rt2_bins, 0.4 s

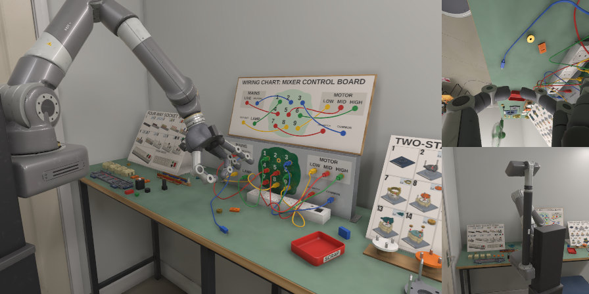R 339 -392 138, -7 -46 -89, 94 -32 9, 16, tips 0 -21 157, 30 125 156, 0 19 160, -30 125 157. Base. Camera -404 -715 416, 90 39 -22, 39 -92 -1

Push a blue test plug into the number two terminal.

0 109 123 87 112 133 79 227 128 128 128 128 128 128 128 128 128 128 128 128 128 128 128
